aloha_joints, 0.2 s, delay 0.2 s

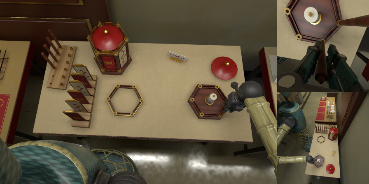R joints 120 92 46 110 83 76 15, 543 -632 182, 1 0 -100, 6 -100 0, 16. Torso joints 781. Base. Camera 156 -255 1252, 33 8 -94, 19 -98 -1
[2.089, 1.612, 0.798, 1.915, 1.455, 1.332, 0.265, 0.15, 0.781, 0.000, 0.000, 0.000]

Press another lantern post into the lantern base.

[2.079, 1.605, 0.784, 1.907, 1.453, 1.306, 0.265, 0.00, 0.781, 0.000, 0.000, 0.000]
